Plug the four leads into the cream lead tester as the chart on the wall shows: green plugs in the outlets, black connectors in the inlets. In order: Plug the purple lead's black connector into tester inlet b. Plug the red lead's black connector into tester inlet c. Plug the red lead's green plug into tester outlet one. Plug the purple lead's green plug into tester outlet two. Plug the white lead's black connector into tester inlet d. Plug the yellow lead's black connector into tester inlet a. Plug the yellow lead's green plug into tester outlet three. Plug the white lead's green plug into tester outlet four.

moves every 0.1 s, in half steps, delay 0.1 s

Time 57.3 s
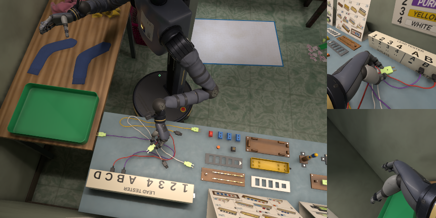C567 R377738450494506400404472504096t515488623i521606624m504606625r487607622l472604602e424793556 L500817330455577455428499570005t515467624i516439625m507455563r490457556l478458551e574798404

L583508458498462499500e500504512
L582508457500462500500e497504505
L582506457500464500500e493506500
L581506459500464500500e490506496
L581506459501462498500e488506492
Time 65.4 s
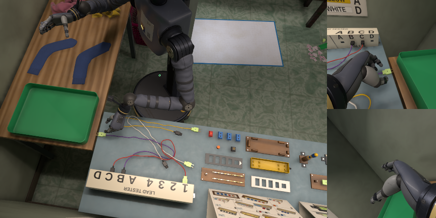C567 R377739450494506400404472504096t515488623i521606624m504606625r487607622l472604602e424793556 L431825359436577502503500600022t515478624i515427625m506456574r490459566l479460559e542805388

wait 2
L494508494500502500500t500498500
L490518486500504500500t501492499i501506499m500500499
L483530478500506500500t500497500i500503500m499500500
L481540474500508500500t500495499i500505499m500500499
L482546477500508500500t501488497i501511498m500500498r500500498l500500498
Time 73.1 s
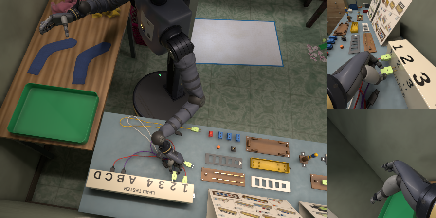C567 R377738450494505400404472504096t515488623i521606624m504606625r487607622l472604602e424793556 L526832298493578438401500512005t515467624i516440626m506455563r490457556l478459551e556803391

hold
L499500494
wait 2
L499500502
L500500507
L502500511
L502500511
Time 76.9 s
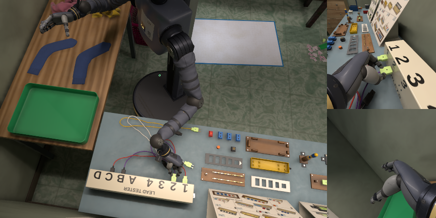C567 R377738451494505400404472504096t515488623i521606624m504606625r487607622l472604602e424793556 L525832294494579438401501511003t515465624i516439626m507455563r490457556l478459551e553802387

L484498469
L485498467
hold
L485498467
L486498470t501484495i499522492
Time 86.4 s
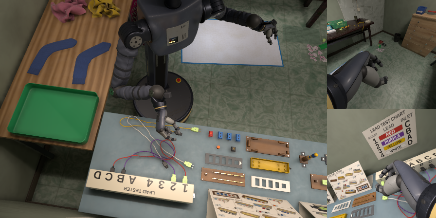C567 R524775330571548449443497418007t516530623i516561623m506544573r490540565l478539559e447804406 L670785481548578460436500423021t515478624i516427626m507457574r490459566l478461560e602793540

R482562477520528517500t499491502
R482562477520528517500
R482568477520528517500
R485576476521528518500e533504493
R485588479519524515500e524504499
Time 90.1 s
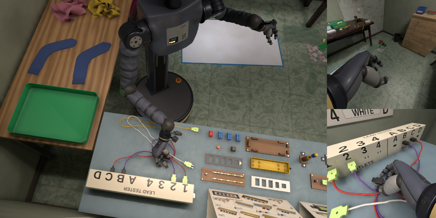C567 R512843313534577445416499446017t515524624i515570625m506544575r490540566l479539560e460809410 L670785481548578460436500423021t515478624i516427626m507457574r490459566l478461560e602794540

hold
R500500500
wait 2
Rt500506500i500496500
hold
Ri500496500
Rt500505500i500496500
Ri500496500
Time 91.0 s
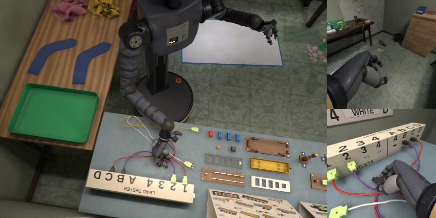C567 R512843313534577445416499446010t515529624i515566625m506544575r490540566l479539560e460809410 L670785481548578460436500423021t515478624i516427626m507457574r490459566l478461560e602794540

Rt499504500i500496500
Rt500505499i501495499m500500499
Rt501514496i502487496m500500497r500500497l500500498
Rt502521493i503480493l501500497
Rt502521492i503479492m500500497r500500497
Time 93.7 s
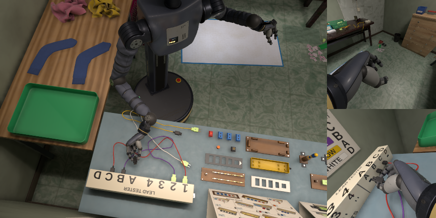C567 R471824315511544411401501488006t515533624i515563625m507545563r490543556l478542551e444810425 L670785481548578460436500423021t515478624i516427626m507457574r490459566l478461560e602793540

R408496510507524500500e475492510
R406498509511522502500e474490507
R406500506514520500500e473488502
R408508503522516500500e472486496
R410516500529512499500e469484490
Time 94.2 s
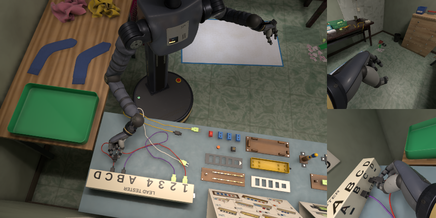C567 R445824318494553415400501508006t515533624i515563625m507545563r490543556l478542551e437807427 L670785481548578460436500423021t515478624i516427626m507457574r490459566l478461560e601793540

R425520495533508497500e475484479
R449524487534506495500e488486466
R471522475528502497500
R486518463521502497500
R493510462513500499500
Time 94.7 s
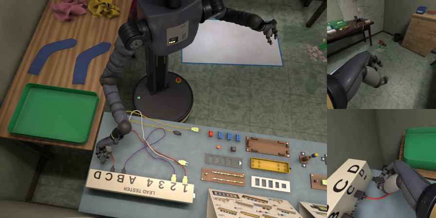C567 R430831315492574433401501513006t515533624i515563625m507545563r490543556l478542551e432803421 L670785481548578460436500423021t515478624i516427626m507457574r490459566l478461560e602794540

R498504473
R500500486
R499500494
hold
hold
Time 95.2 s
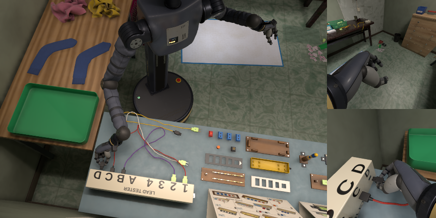C567 R429832310492577436401501513006t515533624i515563625m507545563r490543556l478542551e434802414 L670785481548578460436500423021t515478624i516427626m507457574r490459566l478461560e602794540

hold
hold
hold
hold
hold
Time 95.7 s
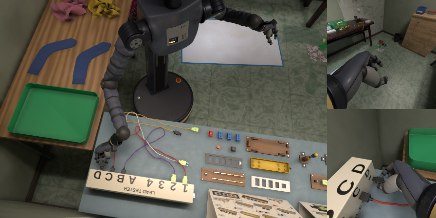C567 R429832310492576436401501513006t515533624i515563625m507545563r490543556l478542551e434802414 L670785481548578460436500423021t515478624i516427626m507457574r490459566l478461560e602794540

hold
hold
hold
hold
hold
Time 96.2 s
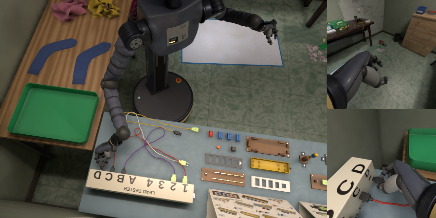C567 R429832310492576436401501513006t515533624i515563625m507545563r490543556l478542551e434802414 L670785481548578460436500423021t515478624i516427626m507457574r490459566l478461560e602794540

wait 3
R500500496502500501500
R499500490
R499500487
R498500489
R498500489
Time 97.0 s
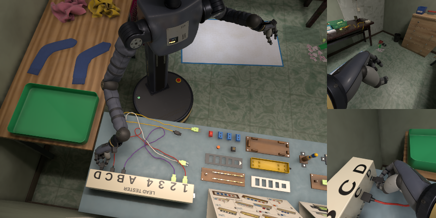C567 R429832308492577437401500513006t515533624i515563625m507545563r490543556l478542551e435802412 L670785481548578460436500423021t515478624i516427626m507457574r490459566l478461560e602794540

R498500489
hold
hold
hold
hold
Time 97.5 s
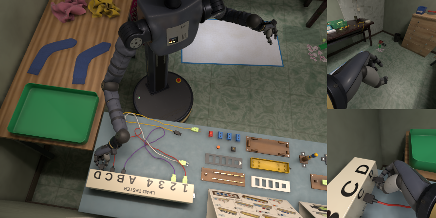C567 R428832307492577437401500513006t515533624i515563625m507545563r490543556l478542551e436802411 L670785481548578460436500423021t515478624i516427626m507457574r490459566l478461560e602794540

hold
R499500494
R498500492
R500500488
R500500486
R499500483
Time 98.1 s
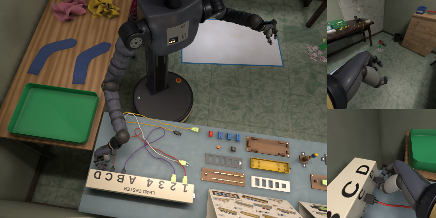C567 R428832306491577437401500513006t514533624i515563625m507545563r490543556l478542551e436801410 L670785481548578460436500423021t515478624i516427626m507457574r490459566l478461560e602794540

R500502486
R500500488
R502502489t506520493i503480493
L499500497
R502502489
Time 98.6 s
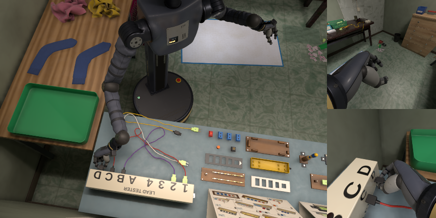C567 R428832305491577437401500514006t513534624i515563625m507545563r490543556l478542551e437801409 L670785481548578460436500423021t515478624i516427626m507457574r490459566l478461560e602794540

Rt505515495i503484495
R501502491t502505499i501495499
R502502494t500499500i500501500
R500502496t500498500i500502500
R500502500t500497500i500502500
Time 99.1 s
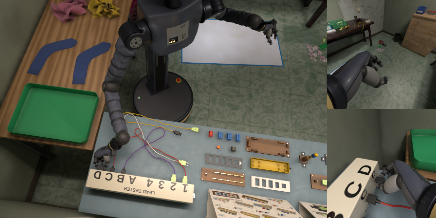C567 R429832304491577437401500513008t513532624i515566626m507545563r490543556l478542551e437801409 L670785481548578460436500423021t515478624i516427626m507457574r490459566l478461560e601794540

R500504514t500497500i500502500
R501504529500502500500e489502521
R503506533t501497500i500500499m500499503r500498502l500499502e488504523
R503504528500502500500t502497500i500499500m500499506r500499504 L500500500
R501504517r500498507l501498505
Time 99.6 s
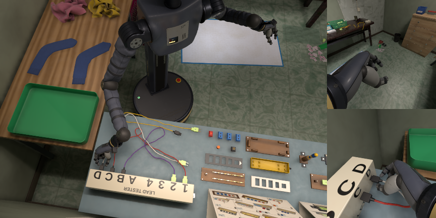C567 R429833310491577437401500514012t513528624i515567625m507544565r490542557l478541552e435802413 L670785481548578460436500423021t515478624i516427626m507457574r490459566l478461560e601793540

Rl500499503
Rm500498504r500500504
Rm500499504r500500502l501499503
Rt501503501i501495500m499500505r500499503l501499504
Rt501504501i501494500
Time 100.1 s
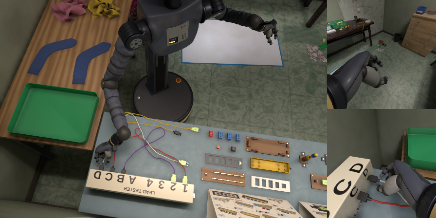C567 R429833311491577437401500515013t514527624i515567626m507542572r490541564l478539557e434802414 L670785481548578460436500423021t515478624i516427626m507457574r490459566l478461560e602794540

Ri500494500
Rt500505500i500494500
Rt500506500i500494500
Rt500506500i501494500
Rt500506500i501494500
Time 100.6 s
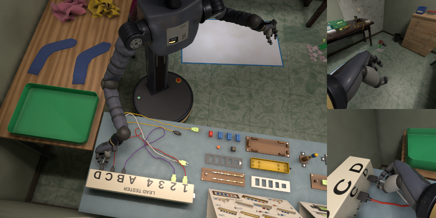C567 R429833311491577437401500515001t515534625i516557626m506543574r490540566l479539559e434802414 L670785481548578460436500423021t515478624i516427626m507457574r490459566l478461560e602794540

Rt500506499i501494499
Rt500506498i501494498
Rt502516495i503483494m500500497r500500498l500500498
Rt502524490i504476489r500500497l501500497
Rt502525489i504474488m501500497
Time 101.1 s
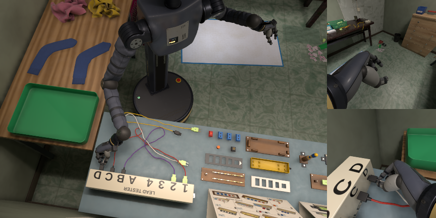C567 R429833311491577437401500515000t515537625i517554626m506543573r490540565l479539558e434802414 L670785481548578460436500423021t515478624i516427626m507457574r490459566l478461560e602794540

Rm501500497r500500497l501501497
R500500496t502525490m500500497r500500497
R501500491m500500497l500500498
R502498485m500500497r500500497l500500498
R501496479
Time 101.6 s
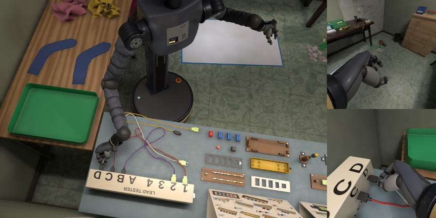C567 R429833311490577437401500515000t514538625i517554626m506543568r490540561l479540555e435802414 L670785481548578460436500423021t515478624i516427626m507457574r490459566l478461560e602794540

R502494475m500500497r500501497l500501498
R504494472 L499500497
R505494470
R506494468m500501498r500501499l500501499
R504496474
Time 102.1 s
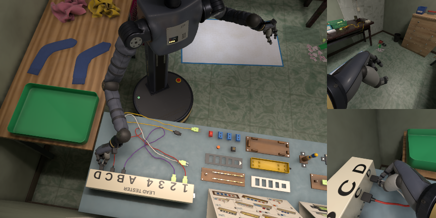C567 R429833309490578438401500516000t511540624i516556627m507543565r490541557l479541552e436802411 L670785482548578460436500423021t515478624i516427626m507457574r490459566l478461560e601794540

hold
Rm500501499r499501499l500501499
L502500494
Rt506521491i505472488
R502496482t505512495i503482493m500500502r500500502l500499501
R499496490t505494500i501500498m500499504r500499503l501498505
R500496493t504482501i499513499m500499510r500498508l501498505
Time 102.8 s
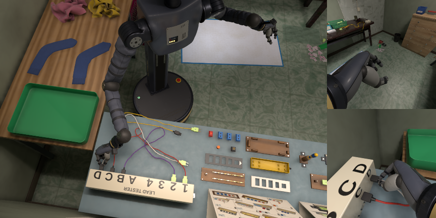C567 R429833309490578438401500516000t511541624i516557627m507545563r490542557l478542551e437802411 L670785482548578460436500423021t515478624i516427626m507457574r490459566l478461560e601794540

R498496496t504480501i500516499m500499505r500499505 L500500496
Ri500516499
R496494500t500494500i500513499m500500502r500500502l500500502
R498484506t500499500i500502500m500500504 L499500497
R502464515i500498501r500500502e484494506 L499500497
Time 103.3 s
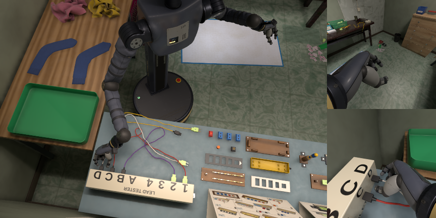C567 R429832308491577437401500515024t515521624i515575625m507544571r490540563l478540556e436802412 L670785481548578460436500423021t515478624i516427626m507457574r490459566l478461560e601794540

R517442530500494500500i500496501r500500502l500500502e476492515
R535430541500486500500e476496523 L501500503
R559448549500478500500e480502535
R580476553500468500500l501499501e483504541
R592496554500464500500e485506545
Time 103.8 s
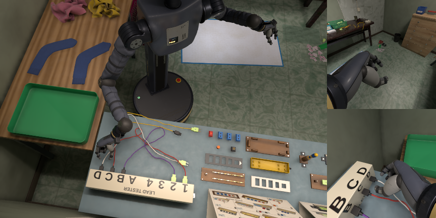C567 R436818317497577436400500505022t515521624i515573626m507544574r490540566l478540559e431801417 L670785481548578460436500423021t515478624i516427626m507457574r490459566l478461560e602793540

R593502552500462500500e488506542
R593504552500462500500e489504536
R593504552500462500500e490500531
R593502552500462500500e492500528
R593502552501462498500e493500522
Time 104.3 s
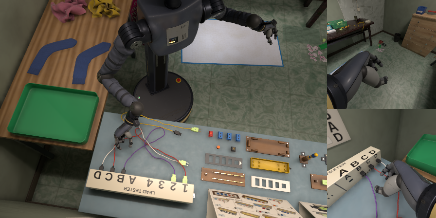C567 R462818331518577438404499471022t515521624i515572626m507544574r490540566l479539560e428802427 L670785481548578460436500423021t515478624i516427626m507457574r490459566l478461560e602794540

R591504551501462498500e495500516
R592504549500462500500e497500512
R592504549500462500500e502502508
R594506550500462500500e504504505
R594508550501462498500e507504500
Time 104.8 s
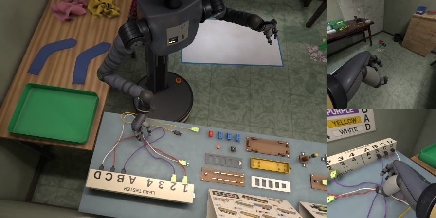C567 R488819344538577449420499440022t515521624i515572626m507544574r490540566l479539560e427803431 L670785481548578460436500423021t515478624i516427626m507457574r490459566l478461560e601793540

R592510549501462498500e511506498
R592512549500462500500e514508497
R591516546500462500500e518510495
R586518543501464498500e519510493
R577518539501468498500e517508492
